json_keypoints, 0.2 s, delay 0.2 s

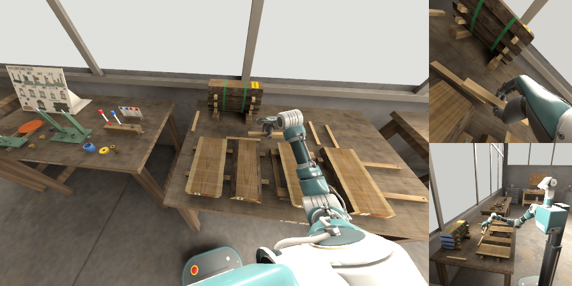R 566 -427 96, 3 -3 -100, 96 -29 4, 13, tips 15 32 124, 24 60 125, 7 60 125, -10 43 56, -22 42 51. Base. Head -15 50. Camera 128 -25 649, 62 -16 -77, -26 -97 0
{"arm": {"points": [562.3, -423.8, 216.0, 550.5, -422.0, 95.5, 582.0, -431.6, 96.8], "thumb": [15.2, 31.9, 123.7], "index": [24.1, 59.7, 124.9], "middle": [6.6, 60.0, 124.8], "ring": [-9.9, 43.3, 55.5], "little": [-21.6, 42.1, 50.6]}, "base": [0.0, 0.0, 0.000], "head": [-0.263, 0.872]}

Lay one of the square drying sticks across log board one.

{"arm": {"points": [483.9, -486.6, 223.9, 477.7, -486.1, 103.7, 496.5, -493.0, 104.3], "thumb": [17.1, 49.0, 117.7], "index": [22.2, 51.8, 122.1], "middle": [6.0, 52.7, 121.6], "ring": [-10.0, 43.7, 55.3], "little": [-21.0, 41.6, 50.9]}, "base": [-0.2, -0.1, 0.000], "head": [-0.261, 0.872]}
